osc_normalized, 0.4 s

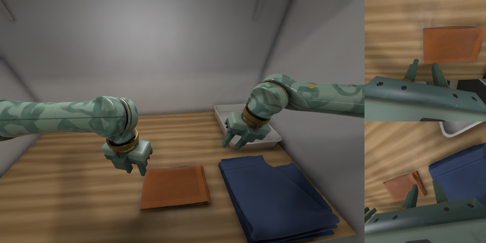R 477 -171 955, 7 21 -98, -6 -97 -21, 38. L 394 140 937, 0 1 -100, -19 -98 -1, 35. Base. Head 0 40. Camera 181 0 1311, 76 0 -65, 0 -100 0

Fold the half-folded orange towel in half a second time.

[-0.130, 0.137, -0.090, 0.031, 0.014, 0.082, 0.26, 0.028, 0.301, 0.013, -0.023, 0.003, -0.091, 0.37, 0.000, 0.000, 0.000, 0.000, 0.000]
